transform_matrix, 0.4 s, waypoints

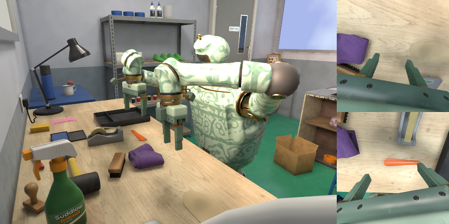R 505 -76 1042, 0 -1 -100, 27 -96 0, 110. L 512 260 1027, 1 10 -100, 2 100 10, 62. Base. Camera 827 795 1319, -47 -83 -30, -87 49 0
right matrix: 0.964 0.266 -0.001 0.505 0.266 -0.964 -0.005 -0.076 -0.002 0.005 -1.000 1.042; gripper: 0.110
left matrix: -1.000 0.020 0.006 0.512 0.020 0.995 0.097 0.260 -0.004 0.097 -0.995 1.027; gripper: 0.062
base: 0.000 0.000 0.000

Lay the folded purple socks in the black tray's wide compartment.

right matrix: 0.974 -0.229 0.002 0.515 -0.229 -0.973 -0.004 -0.027 0.003 0.004 -1.000 1.039
left matrix: -1.000 0.013 -0.001 0.493 0.013 0.999 0.038 0.349 0.002 0.038 -0.999 1.041
